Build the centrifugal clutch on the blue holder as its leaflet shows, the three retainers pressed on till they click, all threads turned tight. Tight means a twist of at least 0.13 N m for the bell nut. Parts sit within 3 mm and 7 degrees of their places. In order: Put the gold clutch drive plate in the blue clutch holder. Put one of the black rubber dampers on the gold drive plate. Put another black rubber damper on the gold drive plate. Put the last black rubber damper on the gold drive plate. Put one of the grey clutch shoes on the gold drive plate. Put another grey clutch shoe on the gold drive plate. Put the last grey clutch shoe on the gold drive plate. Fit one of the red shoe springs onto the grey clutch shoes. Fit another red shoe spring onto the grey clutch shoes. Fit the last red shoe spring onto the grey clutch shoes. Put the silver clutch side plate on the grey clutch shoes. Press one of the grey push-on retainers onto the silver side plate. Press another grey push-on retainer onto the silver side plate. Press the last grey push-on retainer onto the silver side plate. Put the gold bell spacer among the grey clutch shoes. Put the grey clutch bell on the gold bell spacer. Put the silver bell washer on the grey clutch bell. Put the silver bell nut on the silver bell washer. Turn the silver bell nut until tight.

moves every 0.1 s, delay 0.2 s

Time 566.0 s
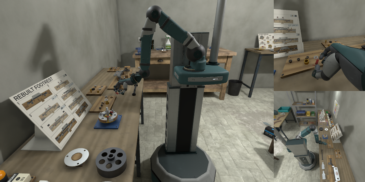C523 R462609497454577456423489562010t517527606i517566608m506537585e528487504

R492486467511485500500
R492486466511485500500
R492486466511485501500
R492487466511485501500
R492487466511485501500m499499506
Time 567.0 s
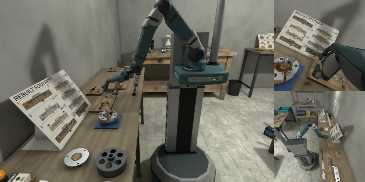C523 R455597468470590469405473514007t517528605i518564607m506535591e537480491

R500500500500500500500m500500506
Rt500499502i500502504m500501505
Rt501492511i498512513m499510511
Rt502478518i499527518m499533523
Rt497466515i501536512m498552523
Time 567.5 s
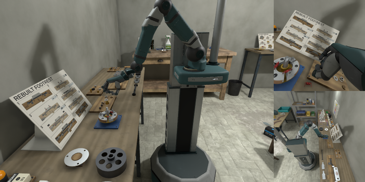C523 R455597468470590469405473514011t518526609i517567613m506537602e537480491

Rt499472508i504526504m498557515
Rt498482501i505512500m501534505
Rt499493499i503503500m501518500
Rt499496499i502503500m501510499
hold
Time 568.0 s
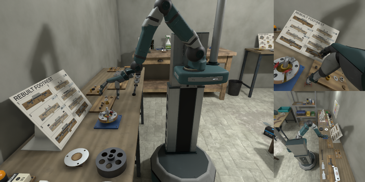C523 R455597468470590469405473514096t516490624i521603625m504599626e537480491

R501501500501499498500i500502499
R503503500505497492500
R504505500509495485500
R505508500512492479500
R507510501513490475500
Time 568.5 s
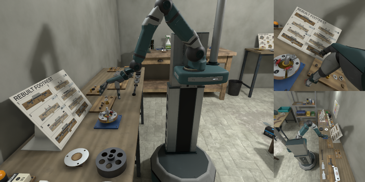C523 R457599468482595475402483509096t516488623i521602625m504607625e539479491

R508511501513489473500
R508511501513488472500
R508512501512486472500
R508512501510487473500
R507511501507489477500
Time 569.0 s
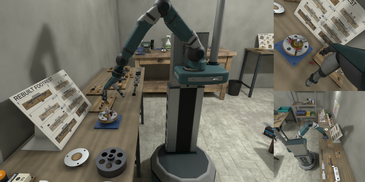C523 R463605469532595500406531489096t516488623i521602626m504607625e534483489

R506508501505491482500
R504506500503493487500
R503504500502496492500
hold
R501500500500500499500
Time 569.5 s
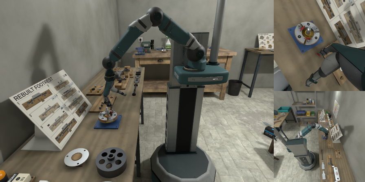C523 R467609470557581515422559480096t516488623i521602626m504607625e525493487

hold
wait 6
R500500501
hold
R500500501
hold
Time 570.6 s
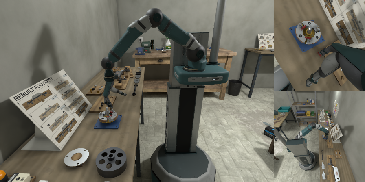C523 R467609470558580515423560480096t516488623i521602626m504607625e525493487

hold
R499502500t500502501i501500500m500497500
R499505500t500504501m500498500
R498506500t500517504i500492502m500494501
R498505500t500507502i499500500m500498500
R499505500t500518503i499492501m500493500
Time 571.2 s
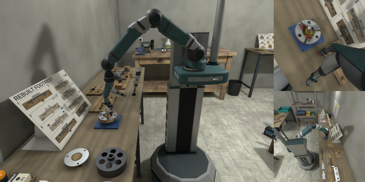C523 R466610470558580515423560480093t516493625i521598627m504604626e524495487

R499506500t499499500i500505499m500499500
R499506500t500510501i500497500m500496500
R499504500t500488497i501510497m500502499
R499502500m500502500
R500501500
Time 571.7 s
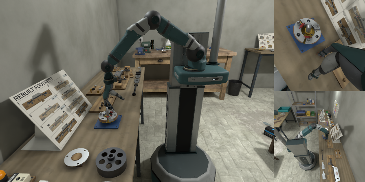C523 R465613470558580515423560480076t515505627i521592628m504599625e523497487

Rm500501500
hold
Rt500499500
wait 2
R500502500
R499504500
R499504500
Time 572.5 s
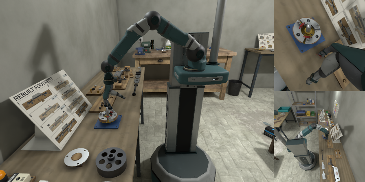C523 R465614470558580515423560480092t515492624i521597627m504601625e522497487

R500504500
R502503500
R505502501m500503500
R506502502m499504500
R506502501500501499500m499504500
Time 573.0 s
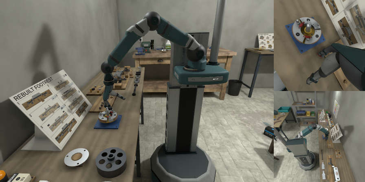C523 R466615470558580515422560480091t515492624i521597627m504599625e522497486

R502501500500504499500
R498501498500508499500m500505500
R497503497500510499500m500505500
R498504497500511499500
R499504498500507499500
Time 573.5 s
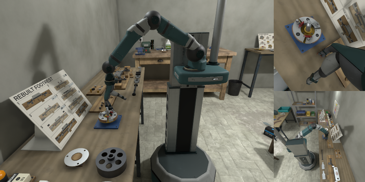C523 R466615470559580511421560486091t515492624i521597627m504599625e522497487

R501505499m500508500
R502505500
R504505500m500511499
R505505501
R506505501500499498500m500512499
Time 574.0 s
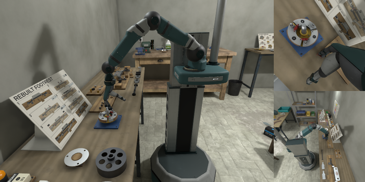C523 R466615469559581506420559492090t515492624i521597627m504597626e522497486

R507505502500493498500i500505498m500512499
R507505504501487498500m500512499
R507505504501484498500i500506497m500512499
R507506504501483497500i500506497
R507506505501483497500i500506497m500511500
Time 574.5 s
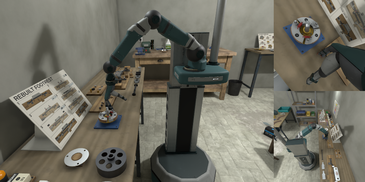C523 R467615471557581513421558482092t515492624i521598626m504600625e523495487

R507506505501483497500i501504497
R507507505501482497500i502504497
R506507506501482496500i502503497m501509499
R506508506501483496500m501508499
R506508506501483496500i503497501m502507499
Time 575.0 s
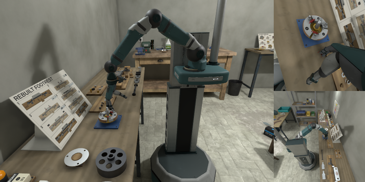C523 R468615474549582530429557459096t515492624i520607622m503604626e524494487

R507508506501482495500i503495503
R507508507502482495500i503492504m502506499
R507508507502482495500i504489505m502505499
R507508507502483494500i504485506m501503499
R506508507501489495500i503485505m501502499
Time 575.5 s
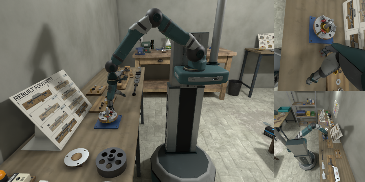C523 R468614477536582544444557440096t515492624i519613620m504606625e525493487

R502502505i499497501m499497500
R504501506i498502500m499496501
R503501505m499495501
Rm499496501
R500500500500500499500
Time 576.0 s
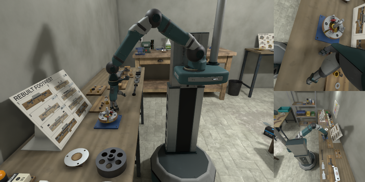C523 R470616480533580549454560434095t515492624i521601626m505604625e524494488

R500500500
hold
hold
R500495500
R500489500
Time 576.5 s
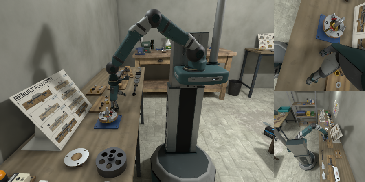C523 R471616480534580550455560434094t515492624i521601626m504601626e524494488

R500486499500502500500
R499486498500505500500
R495490495500509500500
R493495493500514500500
R493499492500516500500
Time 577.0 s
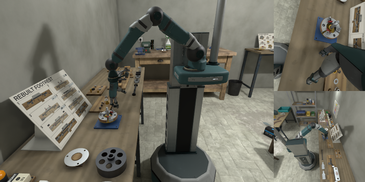C523 R470610479537580547450560438094t515492624i521601626m504601626e526492488

R492499492500516500500
R493499492500517500500
R493499492500517500500
R492499493500516500500
R492499493500516500500
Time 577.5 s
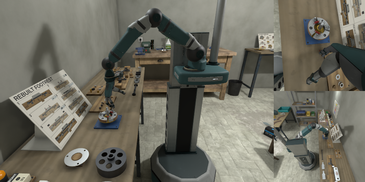C523 R466609474550580533433560456094t515492624i521601626m504601626e524494487

R493499493500517500500
R494499493500516500500
R495499494500513500500
R496499495500509500500
R498500498500505500500
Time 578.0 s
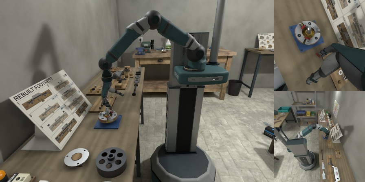C523 R463609470558580518424561477094t515492624i521601626m504601626e523496486

hold
R500500500
hold
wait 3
R501502498500503500500
R502504497500506501500
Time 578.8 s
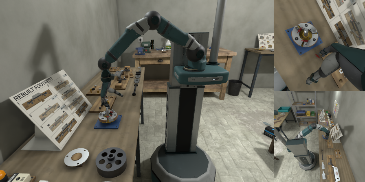C523 R462609469559580515423561480094t515492624i521601626m504601626e522497486

R503505496500507500500
R503504496500507500500
R503505496500507500500
R503505496500507500500
R503505496500507500500
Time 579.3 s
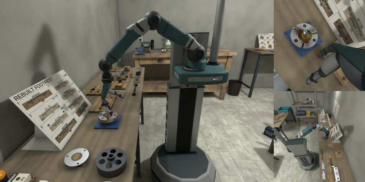C523 R464611467560580508421560489094t515492624i521601626m504601626e523497486

R502505497500507500500
R501506498
R501506499
R500505500
R500504500
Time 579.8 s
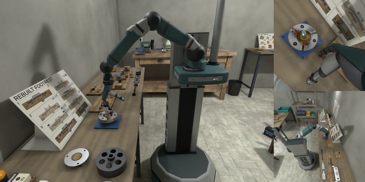C523 R465614465560580502420560497094t515492624i521601626m504601626e522498485

Rm500502499
Rm500504499
hold
Rm500506500
Rm501507500
hold
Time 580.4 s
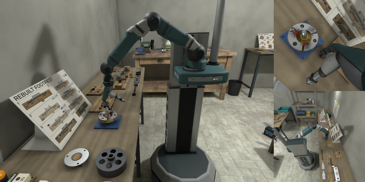C523 R465615465560580502420560497093t515492624i521601626m504598626e522498485

Rm501508499
hold
Rm500508499
R500500501m500509499
R501498501
R501498501m500509499
R500498501500500500500
hold
R500500500
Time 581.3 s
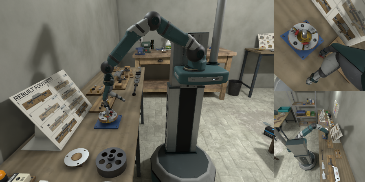C523 R465614466560580502420560497095t515492624i521601626m505604625e522497485

Rm500504499
Rm500503499
Rm500502499
hold
Rm499501500
R501501501m499501500
R503501501m499500500
R503502501
R502502501m500499500
R503502501m500498501
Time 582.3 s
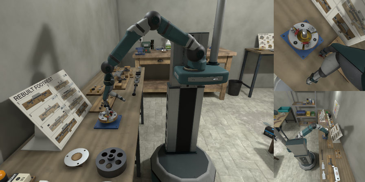C523 R466614466560580502420560497095t515492624i521601626m504604625e523497485

R504501501
R504501501m500499501
R503500500
R503500500m501500500
R503500501
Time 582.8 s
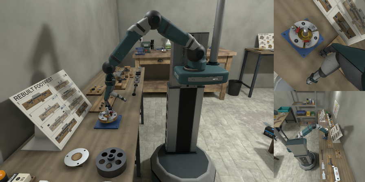C523 R467615467560580502420560497094t515492624i521601626m504601626e523496485

hold
hold
hold
hold
hold
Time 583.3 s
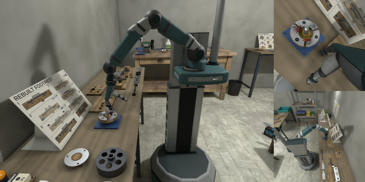C523 R468615467560580502420560497094t515492624i521601626m505601626e523496486

R501501500
R502502501
R503502501
R503501501m499501500
R501499500m499502500
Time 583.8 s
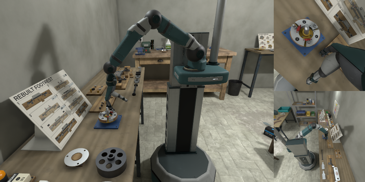C523 R469615467560580502420560497093t515492624i521601626m505600626e524495486

R499496500
R496496499
R493497498
R491499497
R492500498
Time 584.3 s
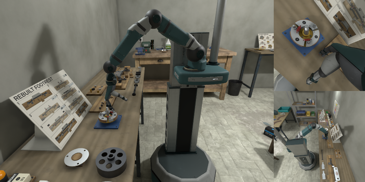C523 R468614467560580502420560497094t515492624i521601626m504602626e524496486

R495502499
R499503500
R500503500
R500503500
hold
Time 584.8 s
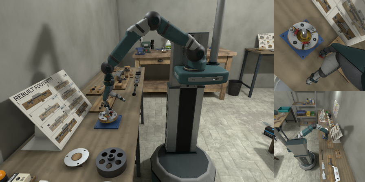C523 R465615466560580502420560497094t515492624i521601626m504601626e522497485

hold
Rm501503499
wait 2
R502502500m500504499
hold
R503502500m500504500
Rm500504500
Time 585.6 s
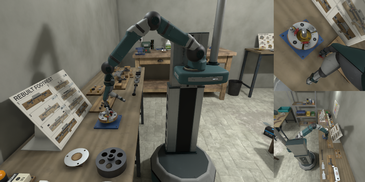C523 R466615466559580502420559497093t515492624i521601626m504600625e522497485

R503502500
R503503501m500504500
R503503501
R503502501
hold
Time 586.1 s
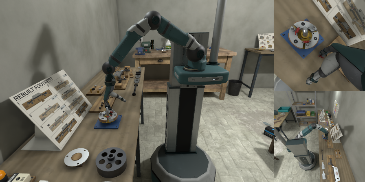C523 R467615466559581502419559497094t515492624i521601626m504601625e523497485

hold
hold
Rm500502500
Rm499501500
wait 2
R503502501
R505502502m499501500
R507502503m499500500
R507502503
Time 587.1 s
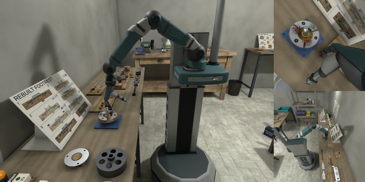C523 R468615467559581502419559497095t515492624i521601626m504603625e523496486

R506500502m500499500
R506500501
R505500501
R504500501m500499500
hold
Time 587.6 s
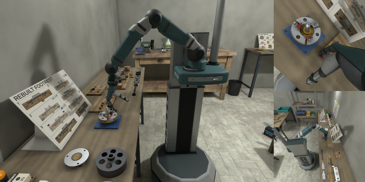C523 R471616468560580502420560497095t515492624i521601626m504602625e524494486

hold
hold
hold
hold
R497499500500499500500
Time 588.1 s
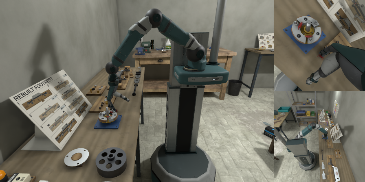C523 R471616468560580502420560497094t515492624i521601626m504602625e524494486

R495499501
R497500504500499500500
R499501506
R500502505
R501502502
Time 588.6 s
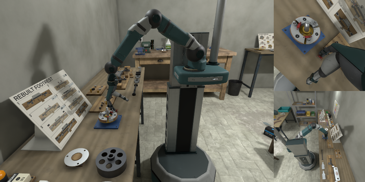C523 R470615469560580503420560496094t515492624i521601626m504602625e524495487

R502502501
R503501500
R503500500
R503499500500499500500
R503500501500493500500
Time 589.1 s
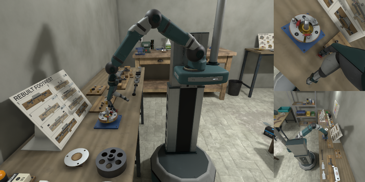C523 R471616470560580503420560496094t515492624i521601626m504602625e524495487

R503500503500487500500
R503500503500485500500
R503500503500484500500
R503500503500484500500
R503499504500484500500
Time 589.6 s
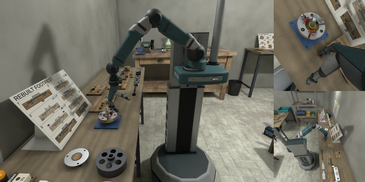C523 R473616472558580516423560479094t515492624i521601626m504602625e524494487

R503499504500484500500
R502500504500484500500
R502501504500484500500
R502500504500484500500
R502500505500484500500
